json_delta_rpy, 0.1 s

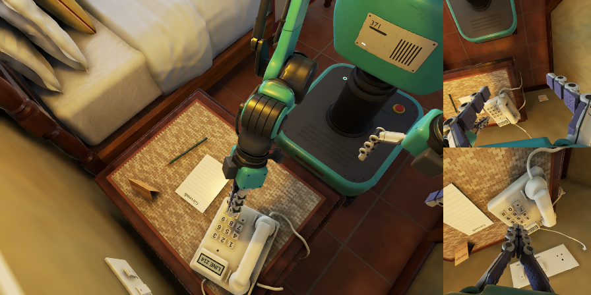R 691 -28 118, 48 11 -87, 44 83 35, 0. L 465 178 250, 0 0 -100, 0 100 0, 116. Camera 778 89 733, -27 -36 -89, -69 72 -8

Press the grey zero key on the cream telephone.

{"right": {"position": {"x": 0.1, "y": 0.0, "z": 0.0}}, "left": {"position": {"x": 0.1, "y": 0.0, "z": 0.0}}}
